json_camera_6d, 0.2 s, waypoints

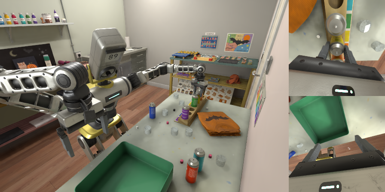R -170 137 455, 4 89 45, -64 37 -68, 110. L 420 -13 1150, 5 89 45, -63 -32 70, 44. Base. Camera 632, -4 -89 -45
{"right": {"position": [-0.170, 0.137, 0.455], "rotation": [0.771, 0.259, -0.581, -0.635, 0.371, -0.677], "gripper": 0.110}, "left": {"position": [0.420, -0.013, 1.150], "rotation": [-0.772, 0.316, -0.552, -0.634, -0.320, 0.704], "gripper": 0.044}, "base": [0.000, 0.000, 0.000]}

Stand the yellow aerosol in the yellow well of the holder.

{"right": {"position": [-0.170, 0.137, 0.455], "rotation": [0.771, 0.259, -0.581, -0.635, 0.371, -0.677], "gripper": 0.110}, "left": {"position": [0.420, -0.013, 1.150], "rotation": [-0.772, 0.316, -0.552, -0.634, -0.318, 0.705], "gripper": 0.062}, "base": [0.000, 0.000, 0.000]}
